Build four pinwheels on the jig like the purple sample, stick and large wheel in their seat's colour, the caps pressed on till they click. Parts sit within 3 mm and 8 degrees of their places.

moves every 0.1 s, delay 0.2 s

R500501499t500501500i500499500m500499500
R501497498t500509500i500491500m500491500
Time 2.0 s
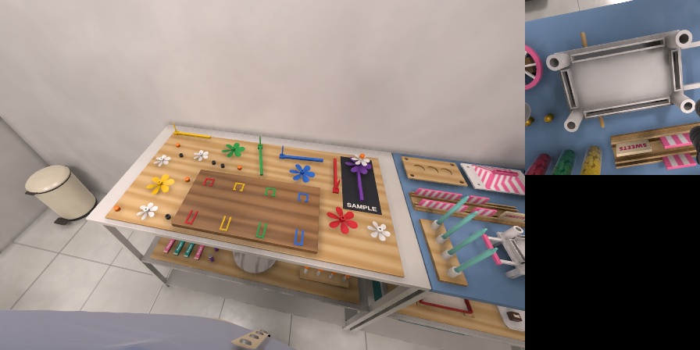C547 R702619306500600501410499544152t500408677i515590678m485590678e676491203 E526547

R501491498t500512500i500488500m500488500
R500479498t500511500i500489500m500489500
R500467498t500509499i500490499m500490499
R500461499t500507499i500489499m500489499
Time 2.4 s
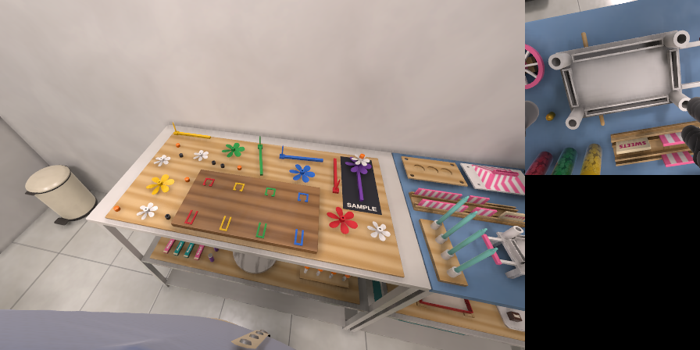C547 R702617306500600501410500544139t500418677i515580679m485580679e676490203 E526547

R501463499t500506500i500489500m500489500
R501472499t500506500i500488500m500488500
R501482498t500507500i500488500m500488500
R500492498t500508500i500488500m500488500
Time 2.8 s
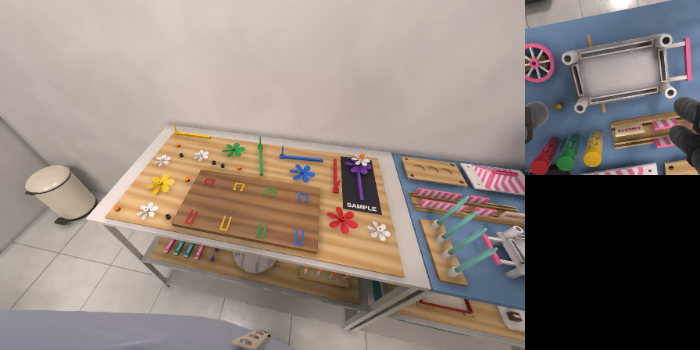C547 R702601306500600501410500544118t500427677i515567678m485567678e672484201 E526547

Rt500508500i500488500m500488500
Rt500509500i500488500m500488500
Rt500509500i500488500m500488500
Rt500509500i500488500m500488500
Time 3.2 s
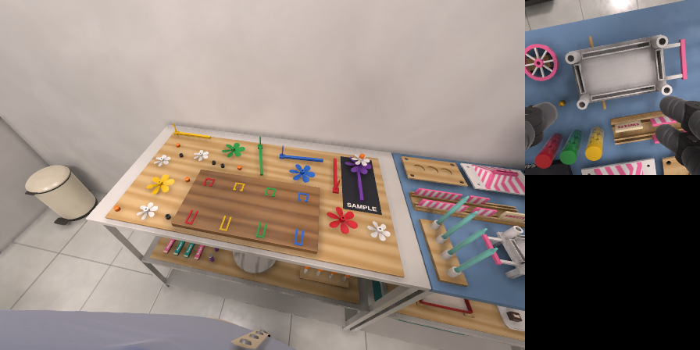C547 R702597306500600501410500544095t500436677i515553678m485553678e670481200 E526547

Rt500509500i500488500m500488500
Rt500509500i500488500m500488500
R501501497t500511500i500488500m500488500
Rt500512500i500488500m500488500
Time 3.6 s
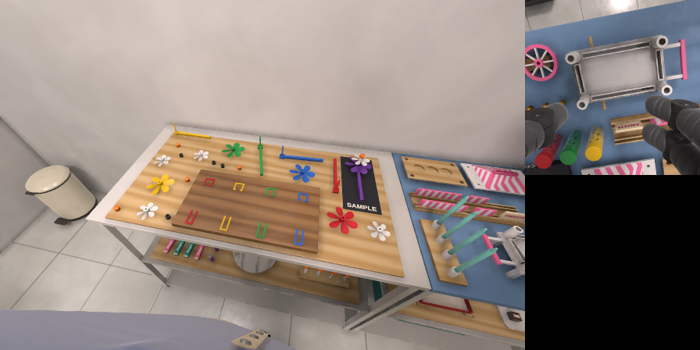C547 R702598306500600501410500544070t500447677i515539678m485539678e670481201 E526547

R501501497t500512500i500488500m500488500
Rt500512500i500495500m500495500
Rt500512500i500495500m500495500
Rt500512500i500497500m500497500
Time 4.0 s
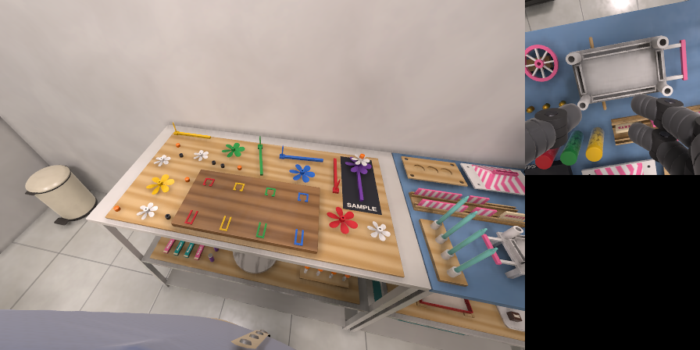C547 R702598305500600501410500544043t500460677i515525678m485525678e670481200 E526547

Ri500499500m500499500 B499502500
Rt500509497i500491497m500491497 B498508502
Rt500504500i500499500m500499500 B496515504
Rt500508497i500494498m500494498 B493523505
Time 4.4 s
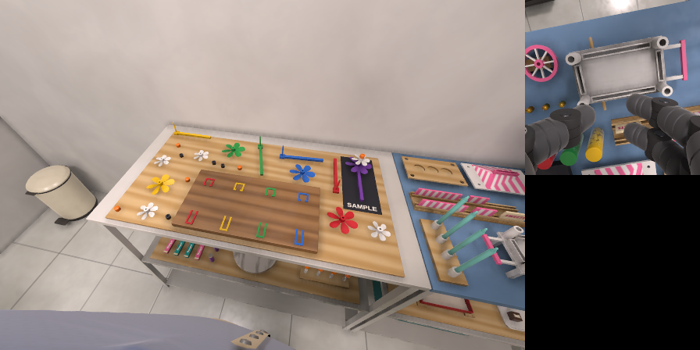C547 R702598305500600501410500544027t500473677i515523678m485523678e670481200 E526547

Rt500517494i500488496m500488496 B491531506
Rt500502500i500499500m500499500 B489538508
Rt500495503i500506502m500506502 B487544510
B485550511
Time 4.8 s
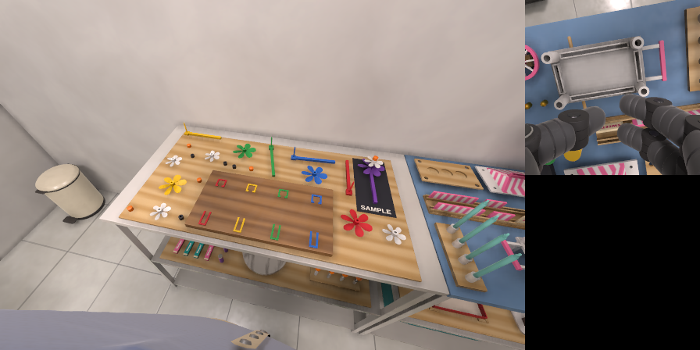C547 R702598305500600501410500544005t500486672i515513675m485513675e672481200 E526547

B484555512
B483560513
B482564514
B480567514
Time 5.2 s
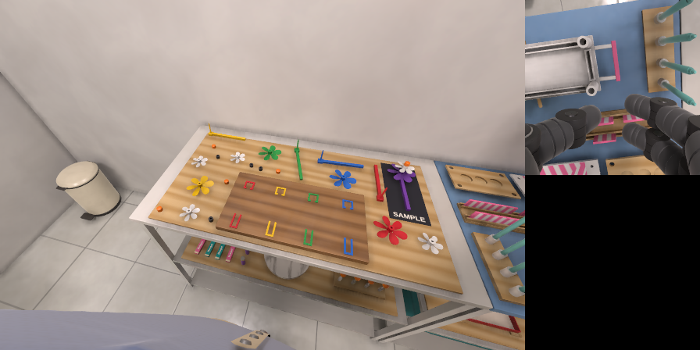C547 R702598305500600501410500544021t500477677i515521678m485521678e673481199 E526547

B479569515
B479570515
B479570515
B480569515
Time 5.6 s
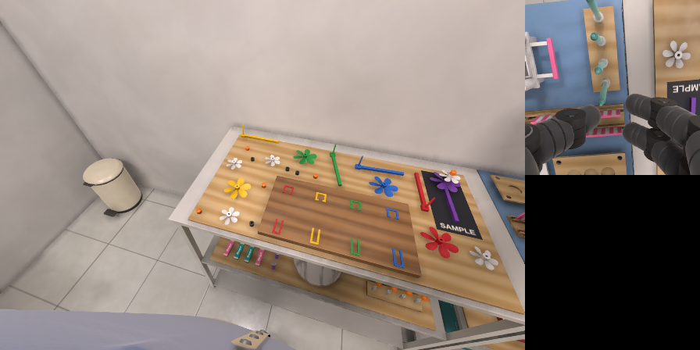C547 R702598305500600501410500544022t500477677i515521678m485521678e674481199 E526547

B480568515
B481565515
B480562514
B482558513
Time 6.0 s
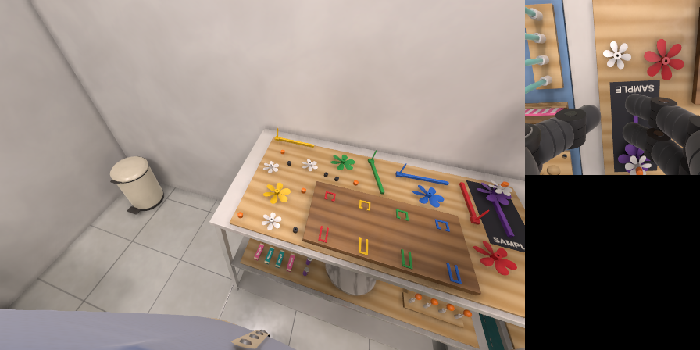C547 R702598306500600501410500544022t500477677i515522678m485522678e674481200 E526547

B484553512
B486547510
B488541509
B490535507
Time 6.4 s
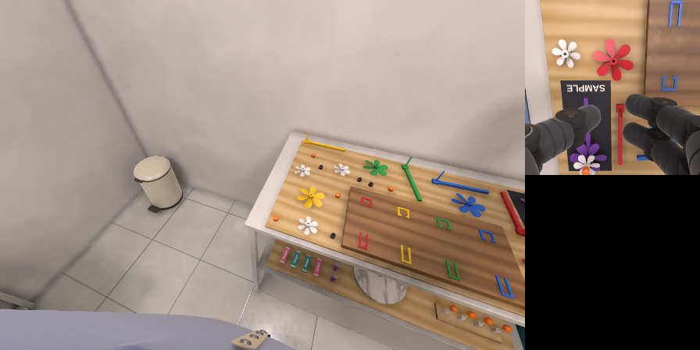C547 R702598308500600501410500544022t500477677i515522678m485522678e672481205 E526547

B492527506
B495519504
B497512502
hold
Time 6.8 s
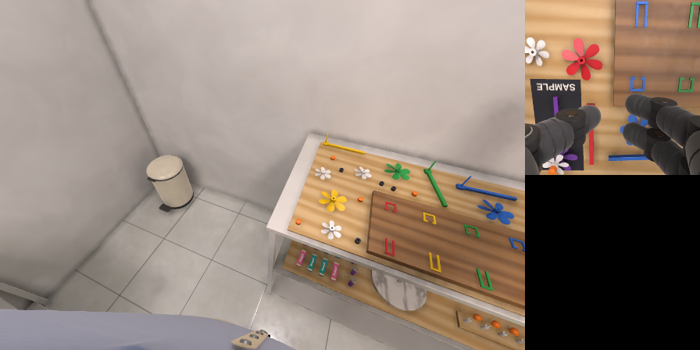C547 R702598308500600501410500544022t500477677i515522678m485522678e671481205 E526547

hold
hold
hold
hold
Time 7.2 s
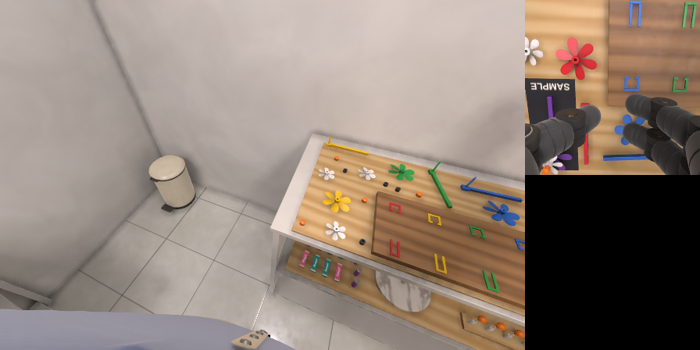C547 R702599308500600501410499544022t500477677i515522678m485522678e669481206 E526547

hold
hold
hold
E496500
E478498
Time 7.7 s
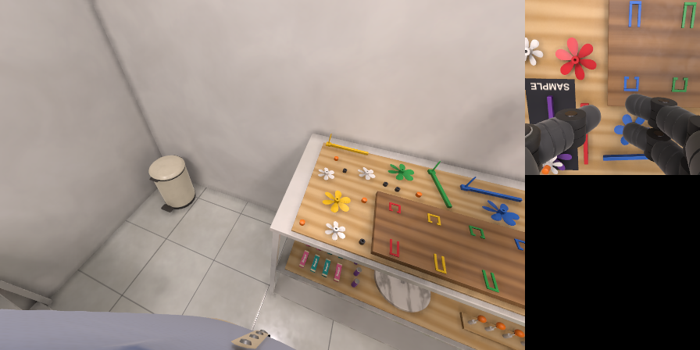C547 R701598308500600501410500544022t500477677i515522678m485522678e669481206 E526547

E448495
E413491
E384488
E367486
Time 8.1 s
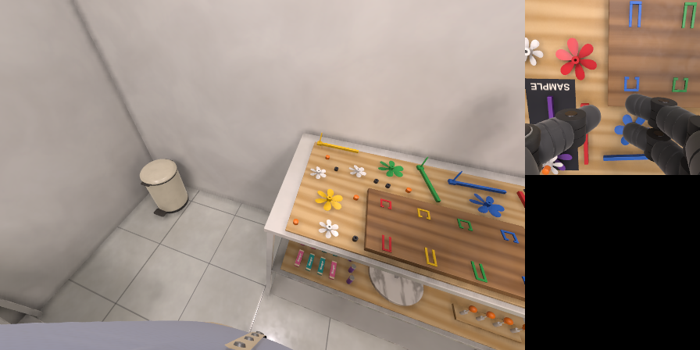C547 R694598323500600501407499537022t500477677i515522678m485522678e670481219 E521546

E364486
E377488
E405491
E442494
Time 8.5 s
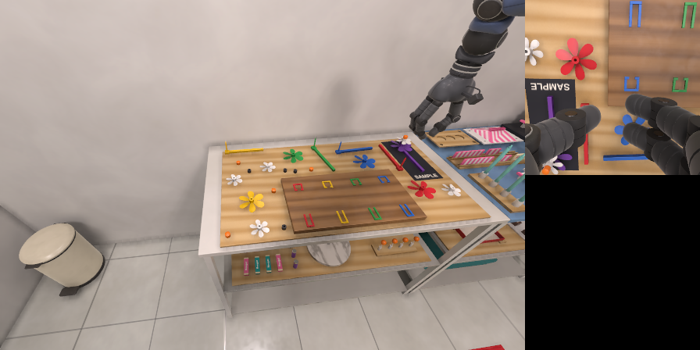C544 R621600407499600500401500486022t500477677i515522678m485522678e651482304 E492543

hold
hold
hold
hold
